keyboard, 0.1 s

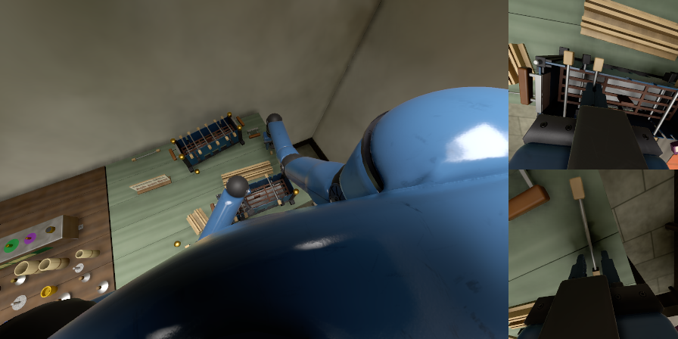R 98 868 572, 0 100 0, 99 0 16, 30. L -72 758 231, -7 98 16, 92 1 38, 4. Base. Camera 890, 0 90 43, 100 0 0

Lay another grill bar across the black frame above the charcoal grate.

R> f2 L> f1 x4
